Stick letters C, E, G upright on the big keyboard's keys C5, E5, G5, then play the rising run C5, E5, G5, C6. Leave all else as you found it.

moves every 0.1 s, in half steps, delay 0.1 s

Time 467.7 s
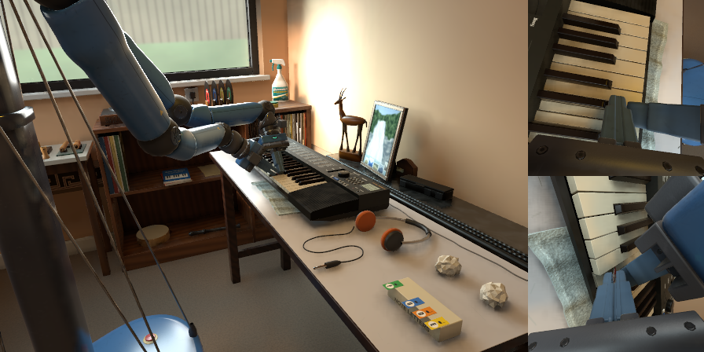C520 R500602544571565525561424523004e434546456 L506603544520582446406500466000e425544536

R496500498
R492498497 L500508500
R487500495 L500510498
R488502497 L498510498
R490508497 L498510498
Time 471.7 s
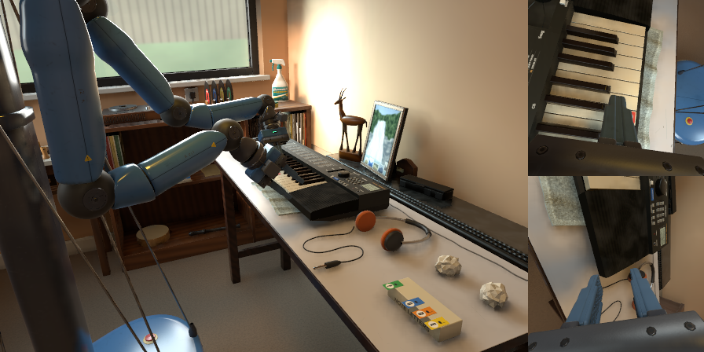C520 R513589467567570524566429524040e412560404 L506597543520582446406500466000e425545535

R533500402502500496500
R531500402501502494500
R533500402501502494500
R533502402501500494500
R533504402501500492500
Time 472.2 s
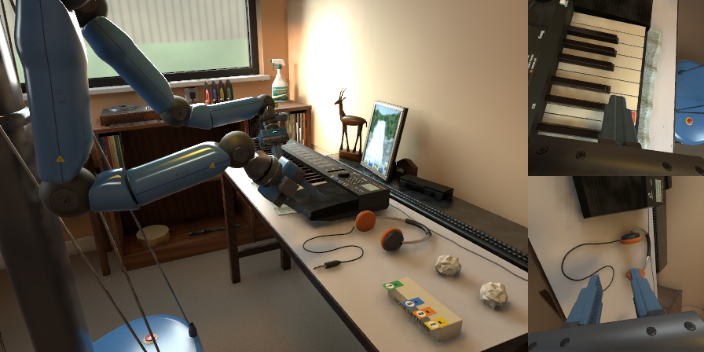C520 R521589443569567525563426523040e404559406 L506597543520582446406500466000e425545535

R533504402501502490500
R533504402503502490500
R533506402503500490500
R534508404503500488500
R534510404505500487500
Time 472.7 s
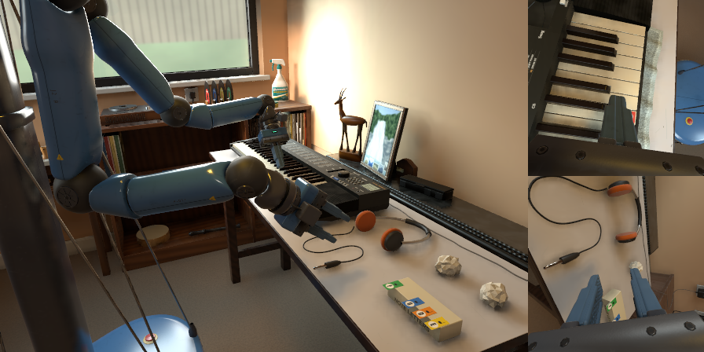C520 R531590413575560527556420521040e409559411 L506597543520582446406500466000e425545535

R534512404505500487500
R532516404503500488500
R532520404503502488500
R532522406505502487500
R532524408505500487500
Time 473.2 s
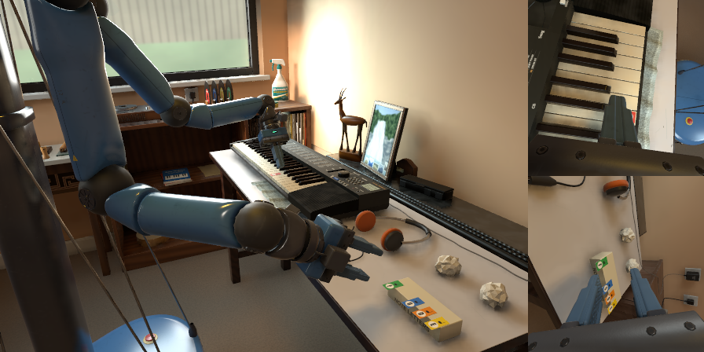C520 R541594387582549530546413517040e422560407 L506598543520582446406500466000e425545535

R529524416503500490500
R524524427503500492500
R516520446501500494500
R510512465500502496500
R506506483
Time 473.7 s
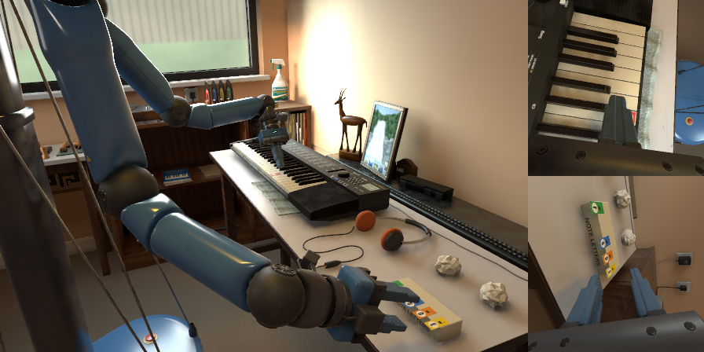C520 R548601366586539532537408514040e436557395 L506598543520582446406500466000e425545535

R502500496500500500500
hold
hold
R506506503
R517512508
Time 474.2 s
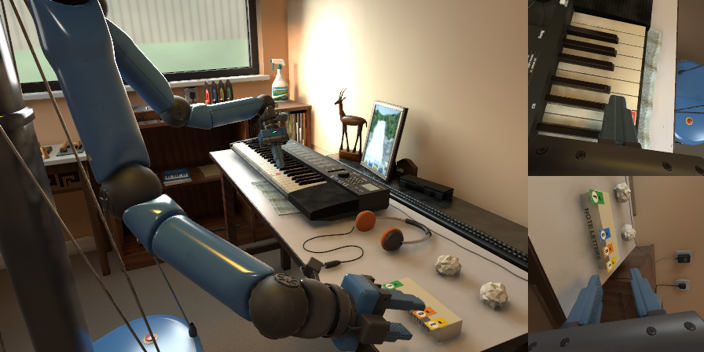C520 R548601364587539531536408514040e438556393 L506598543520582446406500466000e425545535

R525518511
R530518513
R529514511
R527510509
R525506509
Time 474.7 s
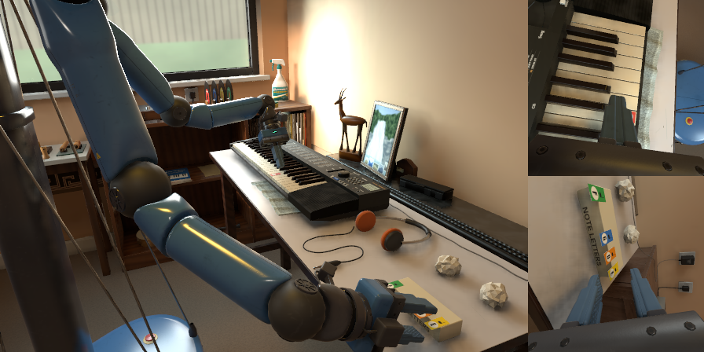C520 R555606366587539531536408514040e443554391 L506598543520582446406500466000e425545535

R519504508
R511500505
hold
hold
R498500500500500500460
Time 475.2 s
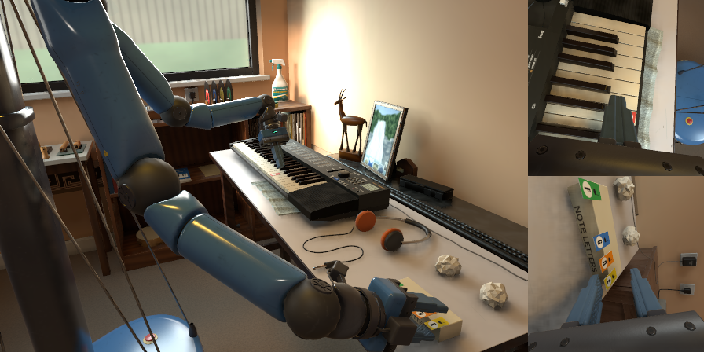C520 R559606368587539531536408514040e447553390 L506598543520582446406500466000e425545535

hold
hold
hold
hold
hold
hold
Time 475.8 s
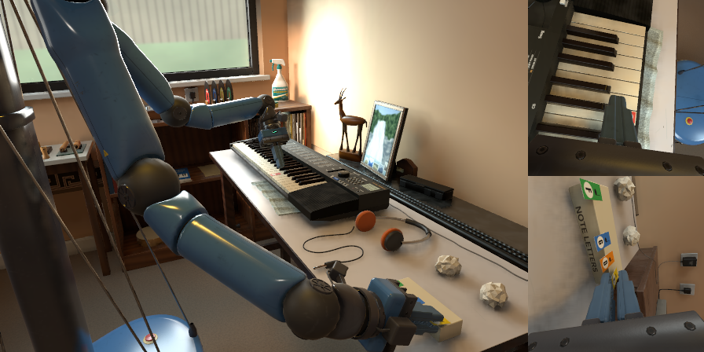C520 R559607368587539531536408514003e447553390 L506598543520582446406500466000e425545535

hold
hold
R500496498
R500492498
R496484498
